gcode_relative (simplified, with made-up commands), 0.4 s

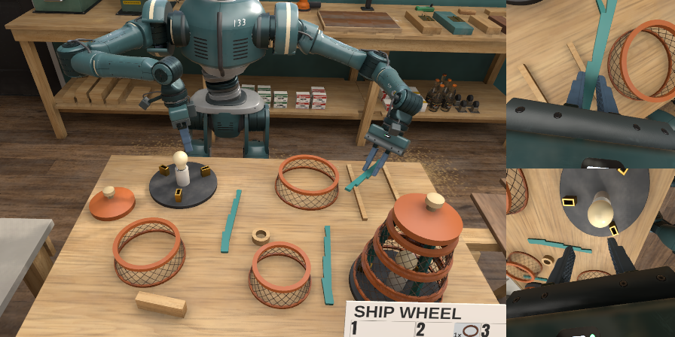R 450 -74 173, 11 17 -98, -96 -23 -15, 53. L 481 455 113, 35 -37 -86, -64 -77 8, 19. Base. Camera 1286 109 766, -77 1 -63, -1 100 2

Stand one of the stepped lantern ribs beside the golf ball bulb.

T1 G91 G1 X13.0 Y44.1 Z29.1 A9.4 B-14.6 C22.5 S47.0
T2 G91 G1 X-9.3 Y-95.5 Z33.3 A-3.9 B-8.3 C-15.6 S0.0
